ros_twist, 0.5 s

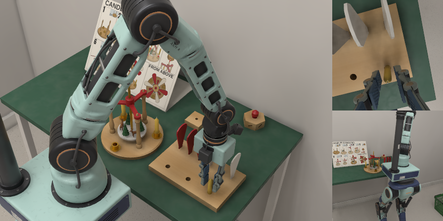R 333 -192 71, 0 0 -100, 2 -100 0, 28. Base. Camera -363 -606 1061, 57 48 -67, 64 -77 0

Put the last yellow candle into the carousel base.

twist: {linear: {x: -0.001, y: 0.000, z: -0.004}, angular: {x: 0.00, y: 0.00, z: 0.00}}
gripper: {position: 0.000}
cmd_vel: {linear: {x: 0.000, y: 0.000}, angular: {z: 0.000}}
